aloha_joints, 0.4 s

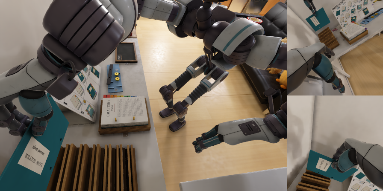R joints 144 -10 -90 49 -120 86 -89, 946 258 325, 23 13 -96, 86 -49 15, 0, tips 22 47 153, 30 66 154, 6 67 154. L joints 96 116 -57 132 107 -49 -5, 475 479 157, 0 0 -100, -92 39 0, 119, tips 22 14 152, 30 -130 154, 6 -130 154. Torso joints 284. Base. Camera 820 481 614, -37 -52 -77, -86 50 8
[1.674, 2.032, -0.986, 2.303, 1.865, -0.851, -0.093, 1.00, 0.022, 0.014, 0.152, 0.030, -0.130, 0.154, 0.006, -0.130, 0.154, 2.516, -0.179, -1.569, 0.850, -2.087, 1.501, -1.554, 0.00, 0.022, 0.047, 0.153, 0.030, 0.066, 0.154, 0.006, 0.067, 0.154, 0.284, 0.000, 0.000, 0.000]

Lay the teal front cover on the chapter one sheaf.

[1.674, 2.032, -0.985, 2.304, 1.863, -0.852, -0.091, 1.00, 0.022, 0.014, 0.152, 0.030, -0.130, 0.154, 0.006, -0.130, 0.154, 2.490, 0.013, -1.474, 1.190, -1.994, 1.646, -1.208, 0.00, 0.024, 0.068, 0.145, 0.029, 0.055, 0.150, 0.007, 0.062, 0.151, 0.284, 0.000, 0.000, 0.000]
